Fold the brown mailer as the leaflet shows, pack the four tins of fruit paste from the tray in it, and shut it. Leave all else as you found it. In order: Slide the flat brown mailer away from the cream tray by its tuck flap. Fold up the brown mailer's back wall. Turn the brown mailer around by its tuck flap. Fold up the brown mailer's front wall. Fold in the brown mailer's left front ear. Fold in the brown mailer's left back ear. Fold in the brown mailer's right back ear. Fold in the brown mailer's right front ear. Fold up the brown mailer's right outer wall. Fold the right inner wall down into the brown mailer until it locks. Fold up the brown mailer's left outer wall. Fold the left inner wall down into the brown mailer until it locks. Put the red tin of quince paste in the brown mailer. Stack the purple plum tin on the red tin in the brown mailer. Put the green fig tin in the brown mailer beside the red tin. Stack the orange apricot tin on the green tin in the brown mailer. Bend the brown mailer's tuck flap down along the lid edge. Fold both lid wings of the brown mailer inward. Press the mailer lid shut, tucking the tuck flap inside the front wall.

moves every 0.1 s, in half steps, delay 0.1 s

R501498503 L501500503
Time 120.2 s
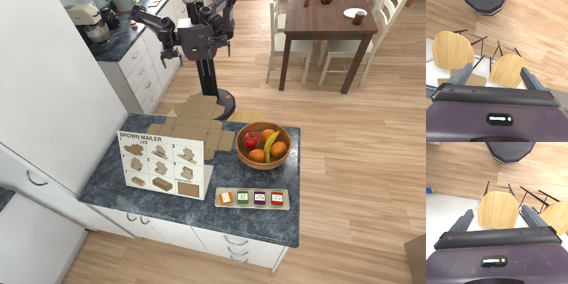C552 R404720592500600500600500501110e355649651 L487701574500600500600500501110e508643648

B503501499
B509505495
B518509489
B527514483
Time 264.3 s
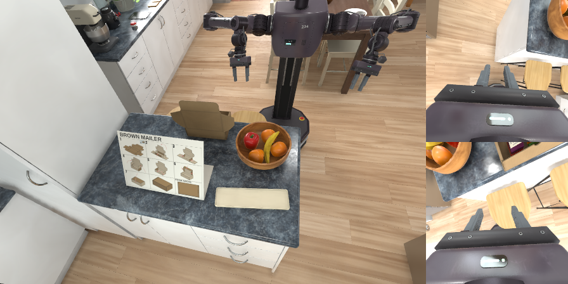C552 R511704512499589454414523545064e470657605 L650704470468585457406476523030e723664547

B503444500
B502440500
B502438500
B503436500
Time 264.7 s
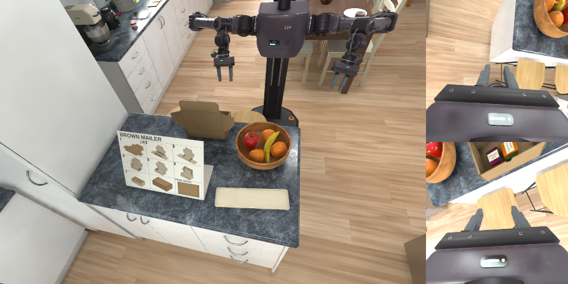C552 R487704517499589454414523545064e445657610 L626704475468585457406476523030e698664552

B503434500
B503434500
B503436500
B503438500
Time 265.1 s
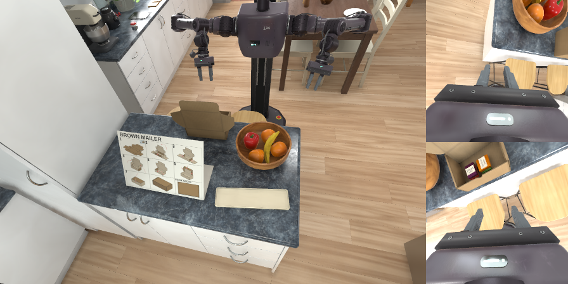C552 R458704523499589454414523545064e416657615 L597704481468585457406476523030e669664558

B502441500
B502445500
B502449500
B502454500
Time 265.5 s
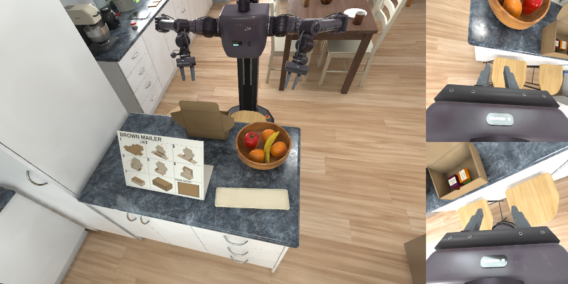C552 R433704528499589454414523545064e392657620 L572704486468585457406477523030e645664563

B502460500
B502467500
B501474500
B501481500
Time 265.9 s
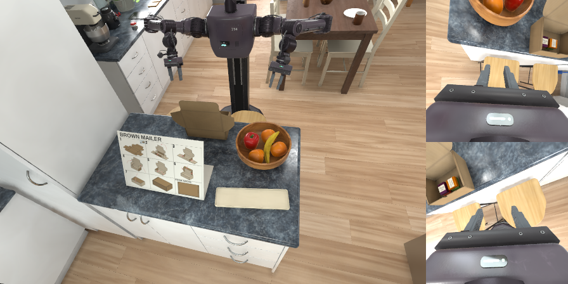C552 R416705531500589454414523545064e377657623 L555704489469585457406477523030e630664565

B501488500
hold
hold
hold
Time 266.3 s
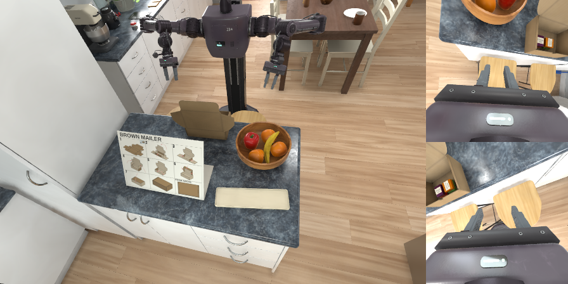C552 R412704532499589454414523545064e374657623 L551704490469585457406477523030e627664566

hold
hold
hold
hold
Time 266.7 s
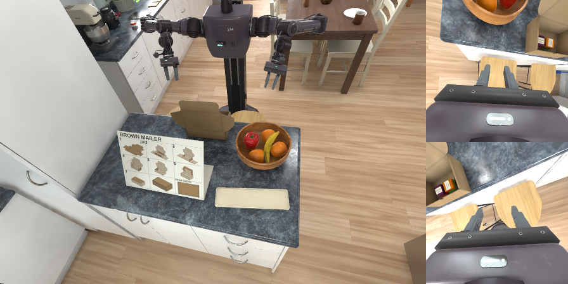C552 R413704532499589454414523545064e374657624 L552704490468585457406476523030e627664566

hold
hold
R513506484498498503476 L485488490506494506540
R524514463497494508500 L466476475514488514540
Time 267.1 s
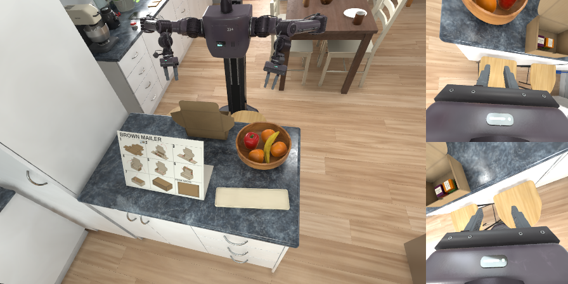C552 R414705530499588453413522545064e374656622 L550703489468585458406474521030e626662564

R535524439498490511500 L448466459522480524540
R546530423494490513500 L434456447526474529540
R553532417493488514500 L428450445529472532540
R553530420493488514500e537458400 L427448447528472533535
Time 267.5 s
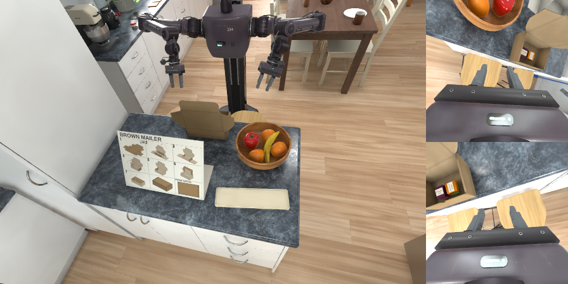C552 R423711514494587450408515537041e379646604 L537694477457584468412453497059e617653552

R552530422493488514500 L429450448528472533500
R553530420493486514500 L429448448528472533500
R553532417493486514500 L427450447528472533500e443478452
R549532419493488514500 L428452445528472533500
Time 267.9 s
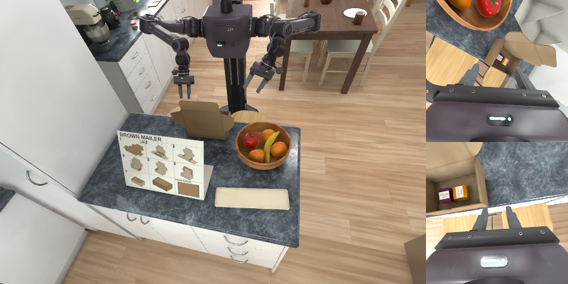C552 R435719496490583446404506527040e390641583 L521684465442578475430437467079e606647541

R538538429494490513500 L428450445528472533500
R523544436496492509500 L427450447529472532500
R507550447 L425452450529472532500
R493554457497500501460e520528466 L421458452528472533500
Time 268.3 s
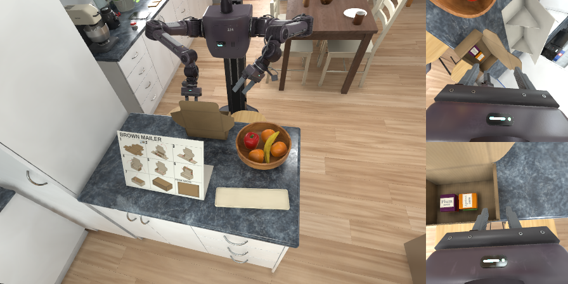C552 R441729481487581443402499522040e399645569 L505673452429567478456433440079e593646532

R486550467e515528474 L418476460527472532500
R491540475e510526481 L417496469523476527500
R494522487e509516487 L425514476515484517500
R498506496 L432526484506492509500
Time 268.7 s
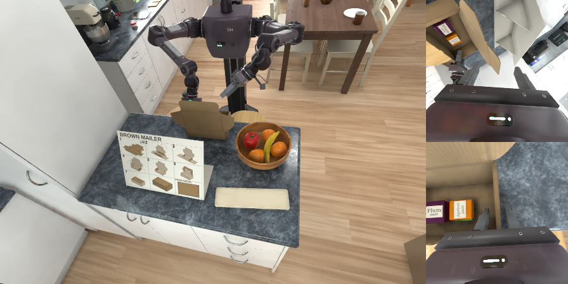C552 R439738475487581443403500522020e402649565 L488672443421556476480439423079e582651525

L440536486
L445538490499500502460
L457532496497500501460
L472524506497500501460
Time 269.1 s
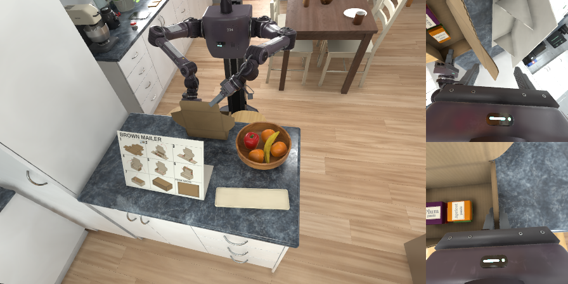C552 R439738475487581443403500522009e402649564 L476680440420555475482439423078e573655522

L491516518494500501500
L504512527494500501460
L508510527494500501460
L508512527494500501465
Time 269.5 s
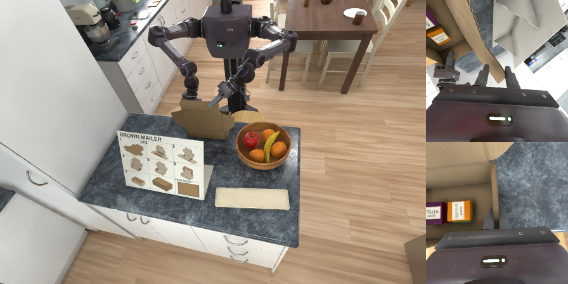C552 R439738475487581443403500523009e402649565 L475682444420553473483436425023e578658522

L508520524492500502500
L504518519486500503500
L503512514471500507500e540524512
L503516509456500512500
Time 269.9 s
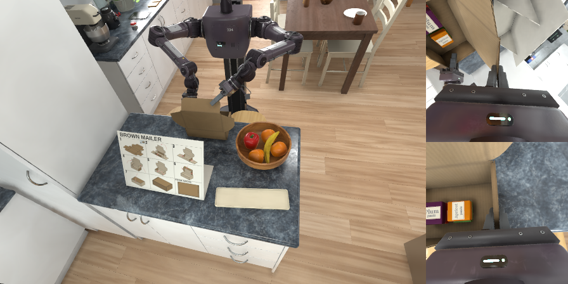C552 R439738475487581443403500523009e402649564 L475686448419548466484426434002e587663525

L504518508450500515500
L503518502447500515500
L501520498445500514500
L499520497443500513500
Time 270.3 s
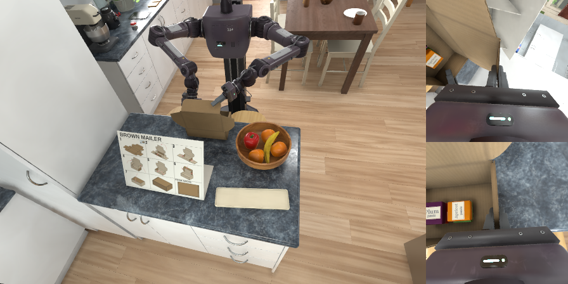C552 R439738475486581443403500523009e402649564 L476689449415522452493405469002e596673529

L498518496443500513500
L499516494443500513500e485546497
L498516492442500515500e474544492
L498514492442500515500
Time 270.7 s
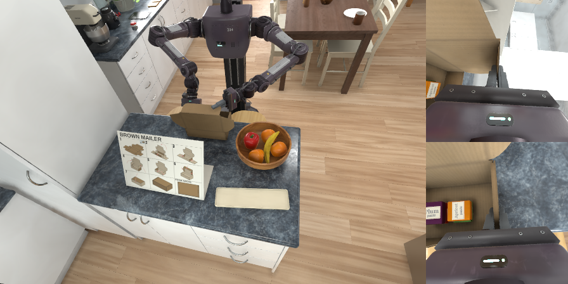C552 R439738475486581443403500523009e402649564 L476694448414492449503401510002e595683529

L498512489442498515500
L497510486445498514500
L498508489452498511500
L499502494466498508538
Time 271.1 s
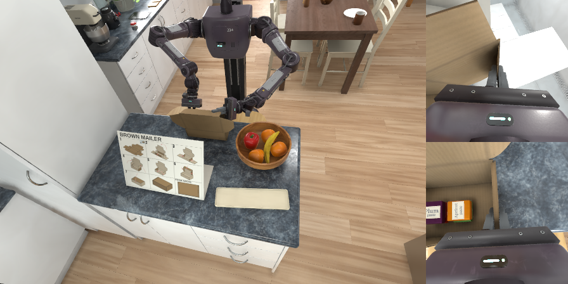C552 R439738474486581443403500523009e402649564 L475697445416466458511413548002e583695527

L501492506497498501500
L504482515530498494500
L507478522549498487500
R502496504500498500531 L509484525558500485500
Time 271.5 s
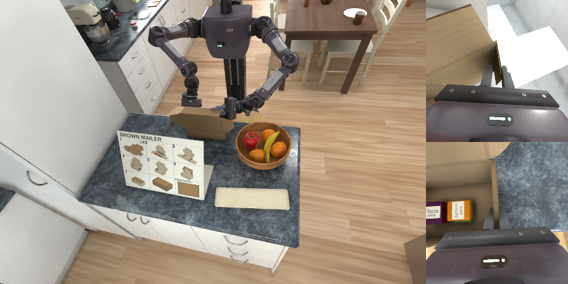C552 R439738475486581443403500523009e402649564 L476695447415476452508406533033e590690528

L512482522560500485500e549440513
L516480520562500483500e538436511
L528472526558500485500e538440515
R500496507 L544470532553502485500
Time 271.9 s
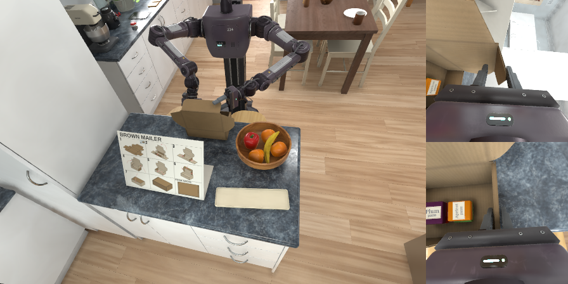C552 R439738475486581443403500523032e402649564 L480690452415508448498401489040e601677532

R502478518 L559468534542504484500
R506456530 L564470530527506482500
R504436541498496499500 L555490515498514477500
R493428546496488499500 L540508498473522472500
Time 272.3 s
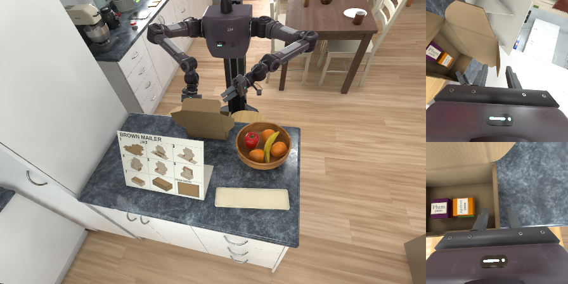C552 R440729481488581442402500521040e399645569 L493685457415528456484405472040e609669539

R463436533491474499500 L529522488459528471500
R435444515486460496500 L524522485455530470500
R423448497483452493500 L523522484452530471500
R426446482482448495500 L526520486452528471500
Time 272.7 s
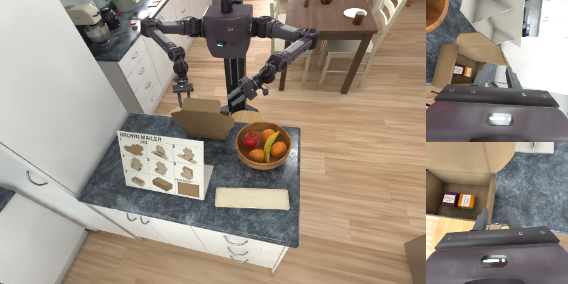C552 R429716484506575434400504494040e383647591 L499690454413535464460409509040e609667538

R440444460482444495500e477518545 L532520485452528471500
R458438441479444496500 L533522483452530471500
R473444429479444496500 L533524483452530471500
R483456428481446497500 L530522484452528471500e488476492
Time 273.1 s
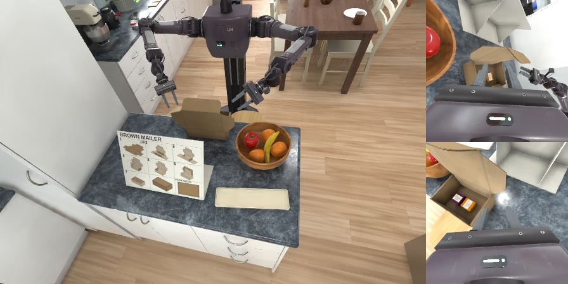C552 R418704472538564433412503453040e380649594 L506695450415543470448430549040e607664537

R497476440483456496500 L530520484452528471500e482470491
R510492456488468497500 L524518485452528471500e479474488
R509500479494484498500 L510514485452528471500e475480483
R505498496 L495510482452528471500
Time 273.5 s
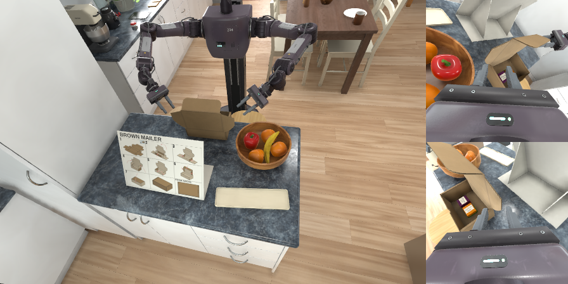C552 R419701461555558439426500433040e385651583 L510700446419551471450466579040e604658536

L481508482457528471500
L476506482462524475500
L482502488475516483500
L493502496488506492500
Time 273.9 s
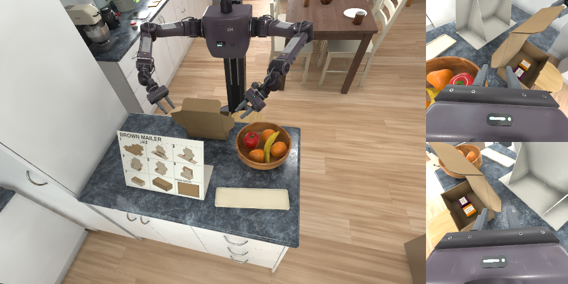C552 R418701461555557439426500433040e385651583 L506701441424557470462498592040e597653532

L502500501494502498500
hold
hold
hold
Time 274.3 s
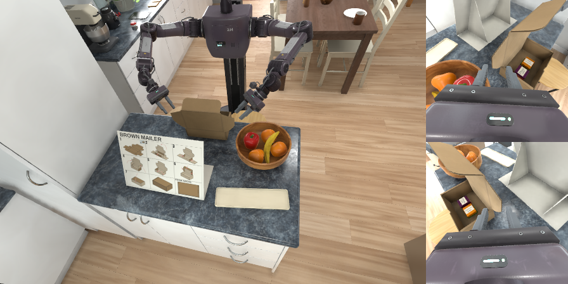C552 R419701461555557439426500433040e385651583 L506701441424557469463500593040e597653532

L499498502
hold
R504502498 L496502499
R512510489 L484510494
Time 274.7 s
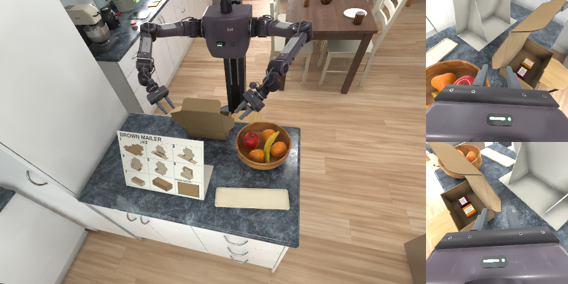C552 R419702461555557439426500433040e385651583 L506702441424557469463500593040e597653532

R522520478500502500500 L473518487
R530528469500506500500 L463528480
R529528474500512500487 L461528483500492500487
R524522485500518500500 L467522495500484500500
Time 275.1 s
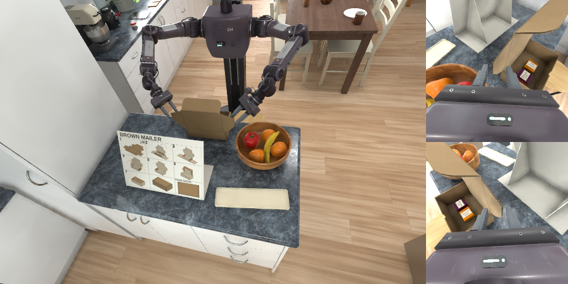C552 R424707455552558437423500437040e388653578 L498707437425557468461500592040e590656527

R519510501500526500500 L483510508500476500500
R514500512497536501500 L494502516500466500500
R509496516499540502500 L502498518500460500500
R512496515500540500500 L499496519500458500500
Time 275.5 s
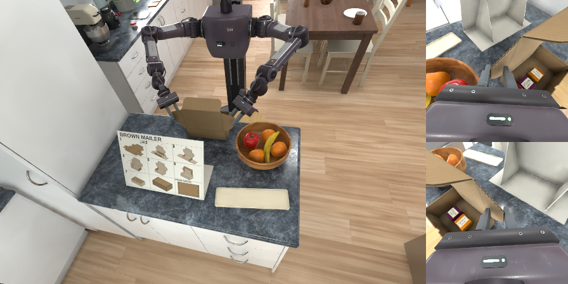C552 R427709456534557426409500458028e386653581 L496709439435558451440500580027e593656529

R511498512500542500500 L497498515500458500500e494492498
R513498513500542500500 L494498516499460502500e484488494
R517498514498540499500 L491498521499462502500
R528496516498536499500 L487496527500462500500
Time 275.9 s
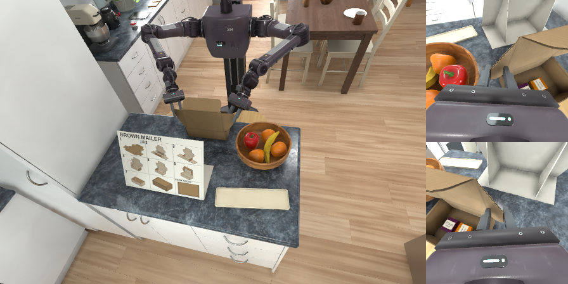C552 R428709458509557418401500489027e386652581 L496709442453557433418500557027e592654529

R535498516501536498500e534482460 L478498533500462500500
R538498515503538499500 L472498534500462500500
R538498511502538501479 L470500528500462500479
R537498503500538500500 L470500521501462498500
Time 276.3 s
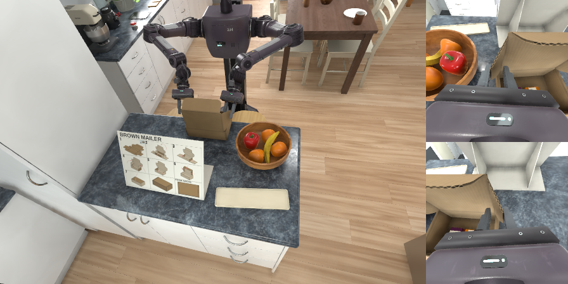C552 R436709462486557419401500517027e395648571 L491709448474557422405500531027e580652524

R529500500500532500500 L476500515501470498500
R519500501500518500500 L482498509500482500500
R511500502499508502500 L492500509499490502500
R508502506 L498500511497496501500
